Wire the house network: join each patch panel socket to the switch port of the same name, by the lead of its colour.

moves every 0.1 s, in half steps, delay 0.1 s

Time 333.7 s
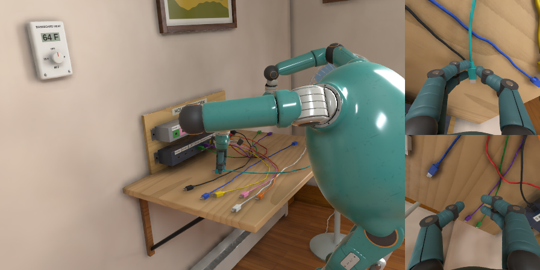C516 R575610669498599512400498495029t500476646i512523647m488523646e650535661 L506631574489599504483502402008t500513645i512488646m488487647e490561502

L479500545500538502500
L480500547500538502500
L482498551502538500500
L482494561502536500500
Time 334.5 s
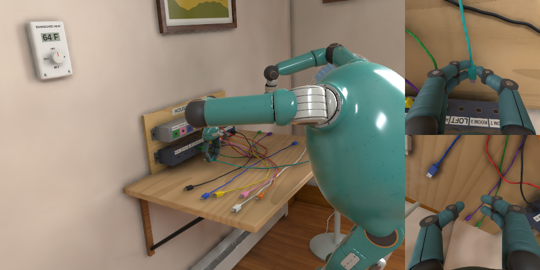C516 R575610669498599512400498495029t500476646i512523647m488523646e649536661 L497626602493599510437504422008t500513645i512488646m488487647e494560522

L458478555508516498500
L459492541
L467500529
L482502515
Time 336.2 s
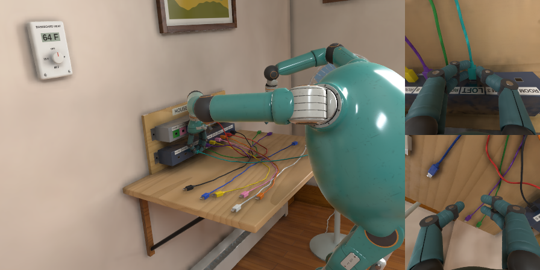C516 R575610669498599512400498495029t500476646i512523647m488523646e650536661 L483624615492599513431504428008t500513645i512488646m488487647e500561534

L496498502
hold
hold
L490498506
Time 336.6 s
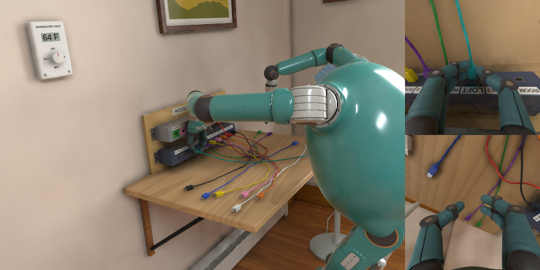C516 R575610669498599512400498495029t500476646i512523647m488523646e650536661 L483624615492599513431504428008t500513645i512488646m488487647e500561534

L484498513
L480498515
L477498517
L480500513
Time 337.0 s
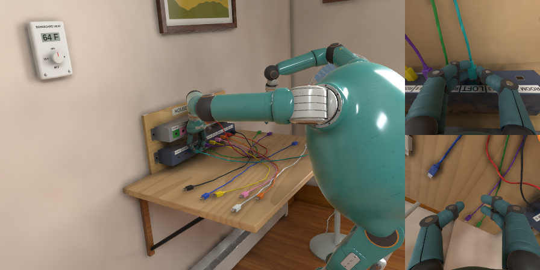C516 R575610669498599512400498495029t500476646i512523647m488523646e650535661 L482624617493599513431504428008t500513645i512488646m488487647e501561537

hold
hold
L488500506
L494500504
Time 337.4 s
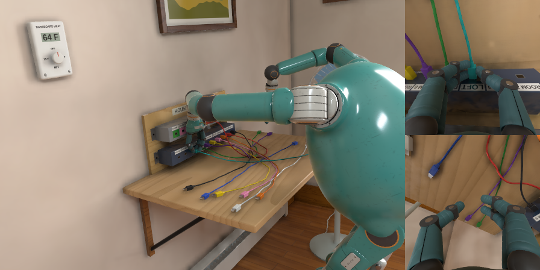C516 R575610669497599512400498495029t500476646i512523647m488523646e650536661 L482624617493599512431504428008t500513645i512488646m488487647e501561537

L498500500
L502500498
hold
hold
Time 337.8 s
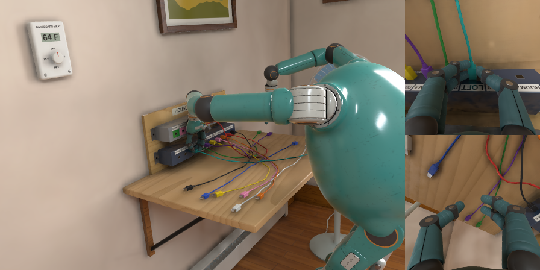C516 R574610669498599512400498495029t500476646i512523647m488523646e650535661 L482624616492599514431504428008t500513645i512488646m488487647e500561535

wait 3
Lt500485493i500510496m500513494
Lt500495497i500502498m500504497
Lt500506500i500492500m500494499
Lt500510500i500489500m500491499
Lt500511501i500489501m500491500
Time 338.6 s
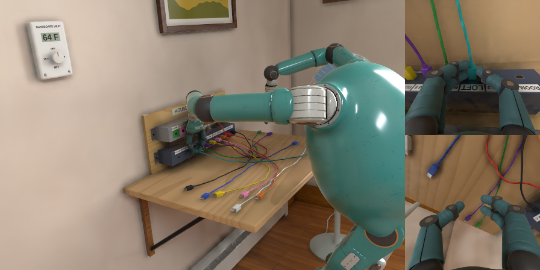C516 R574610669498599512400498495029t500476646i512523647m488523646e650536661 L482624616492599514431504428014t500516645i512485646m488484646e500561535

Lt500507501i500494501
Lt500502500m500498500
hold
Li500501500
hold
L504488496
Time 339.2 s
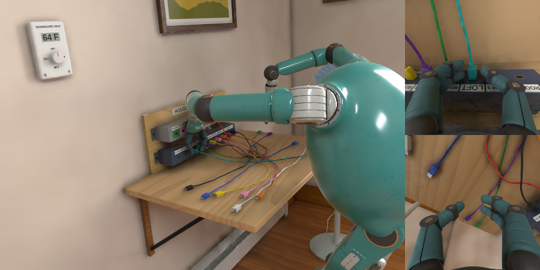C516 R575610669498599512400498495029t500476646i512523647m488523646e650536661 L482624616492599514431504428029t500524645i512477647m488477646e500561535

L510468490e492476488
L515458477500492500500
L523464457498480500500
L528478445498470498500
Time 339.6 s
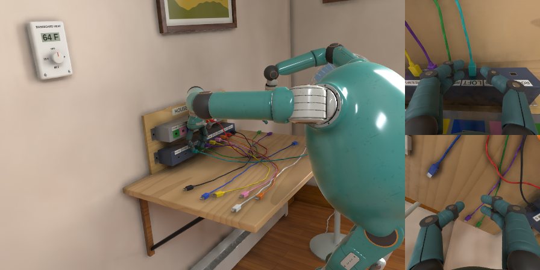C516 R575610669498599512400498495029t500476646i512523647m488523646e650535661 L484617613491599513434504425029t500524645i512478647m488477646e497556529

L528486441500464498500
L522494437498464498500
L514496436498464498500
L508500438498464498500
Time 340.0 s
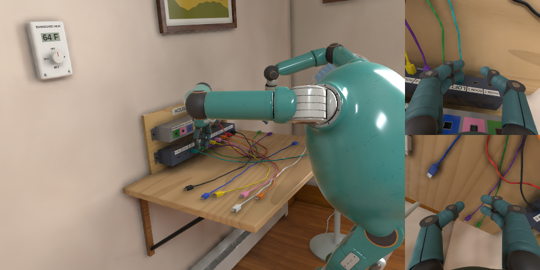C516 R575610669498599512400498495029t500476646i512523647m488523646e650535661 L490614599488599510455504411029t500524645i512478647m488477646e492554517

L504504440498466498500e488490452
L504508442500468498500
L502508446500468498500
L502510448498470498500
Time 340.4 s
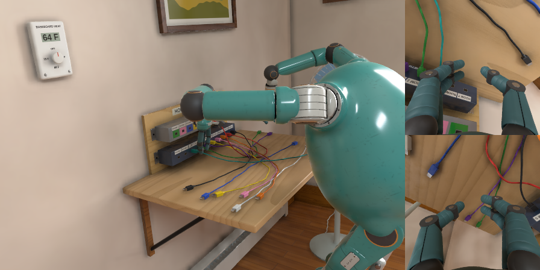C516 R575610669498599512400498495029t500476646i512523647m488523646e649535661 L491615586487599507480504402029t500524645i512478647m488477646e490553507

L502508448498470498500
L502510446498470498500
L502510446500470500500
L502510446500472500500
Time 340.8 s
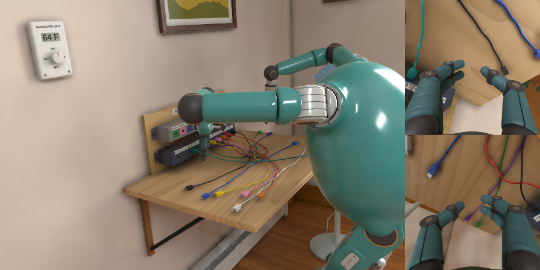C516 R575610669498599512400498495029t500476646i512523647m488523646e650535661 L491617575486599503502503400029t500524645i512478647m488477646e489553498

L504510446498470498500
L502510448498470498500
L502510448500470498500
L502510446500470498500
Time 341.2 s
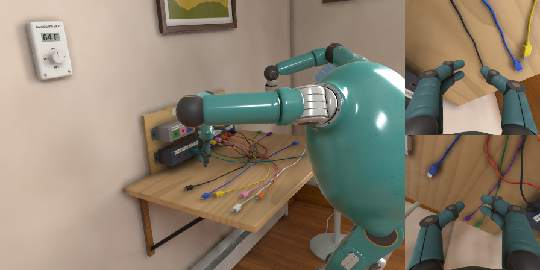C516 R575610669498599512400498495029t500476646i512523647m488523646e650535661 L492619563486599500525503403029t500524645i512478647m488477646e489553488

L502510446500470498500
L502510446500470500500
L502510448498470500500
L502510448498470498500e509486460
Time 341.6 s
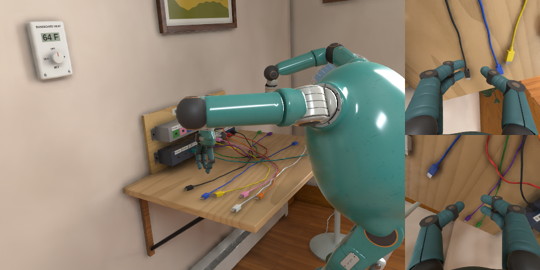C516 R574610669498599512400498495029t500476646i512523647m488523646e650535661 L493621551487599497546503411029t500524645i512478647m488477646e491552479

L502510446500472498500
L502508446500472500500
L502510448498470498500
L503508456498474498500
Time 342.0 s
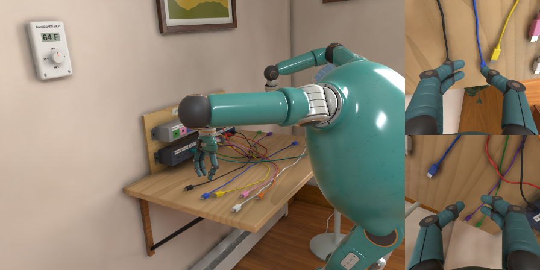C516 R575610669498599512400498495029t500476646i512523647m488523646e649535661 L494623539489599494564503424029t500524645i512478647m488477646e493549469

L501506466500480500500
L501504478500488500500
L500502490
hold
